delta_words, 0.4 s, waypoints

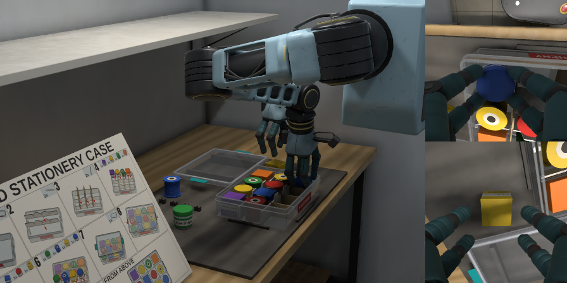R 168 484 1492, 0 100 0, -70 0 -71, 52, tips 19 -34 131, 19 34 131, -19 34 131, -19 -34 131. L 217 516 1346, 9 98 17, -46 19 -87, 26, tips 19 20 131, 19 -21 131, -19 -21 131, -19 21 131. Base. Camera 580, 0 30 95, 100 1 0

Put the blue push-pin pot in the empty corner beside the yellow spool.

R right 0 tipaway 0 open 1t500500500i500500500m500500500r500500500 L right 2 up 5 away 1 tipaway 5 tipright 2 open 8t500504500i500496500m500496500r500505501 B500500500
